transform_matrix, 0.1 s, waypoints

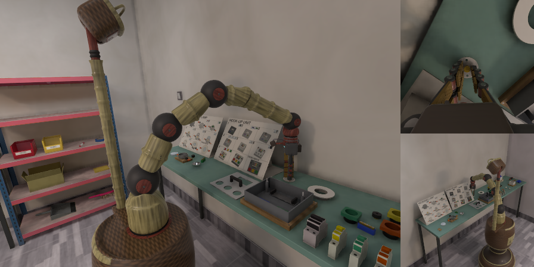R 694 -228 25, 0 0 -100, -79 -62 0, 18. Base. Camera -177 -697 484, 57 79 -23, 80 -60 -7
matrix: 0.618 -0.786 0.000 0.694 -0.786 -0.618 0.000 -0.228 0.000 0.000 -1.000 0.025; gripper: 0.018
base: 0.000 0.000 0.000

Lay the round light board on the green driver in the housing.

matrix: 0.618 -0.786 0.002 0.694 -0.786 -0.618 -0.001 -0.228 0.002 -0.001 -1.000 0.026; gripper: 0.009
